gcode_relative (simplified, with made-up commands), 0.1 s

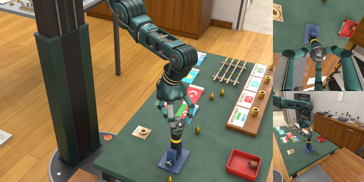R 614 -118 178, 28 -3 -96, 96 -7 29, 44, tips 0 -31 152, 26 15 152, -26 15 152. Camera 1041 -802 870, -54 61 -58, 75 66 -1

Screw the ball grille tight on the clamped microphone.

G91 G1 X0.0 Y0.0 Z0.0 A0.1 B-0.1 C-11.8 S29.9
